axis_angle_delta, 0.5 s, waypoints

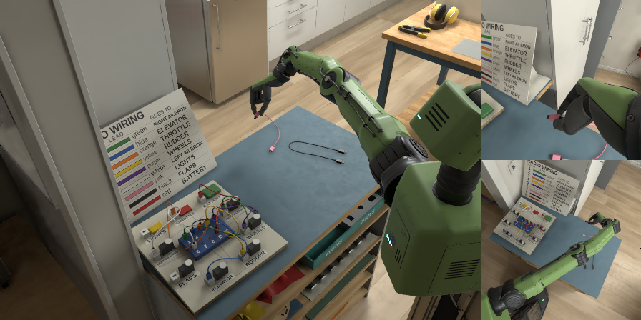R 315 -745 1037, 23 47 -85, 77 -63 -14, 2, tips 15 34 124, 16 57 126, 7 44 63, -10 43 56. Base. Camera 469 539 1941, -5 -75 -66, -99 10 -4

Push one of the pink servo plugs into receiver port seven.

position: 3.2 5.4 3.1; rotation: -0.23 -0.52 0.83 32.4; gripper: 0.0; thumb: 0.1 0.8 -0.2; index: 0.1 -0.8 -0.2; middle: 0.0 0.0 0.1; ring: 0.0 0.0 0.0
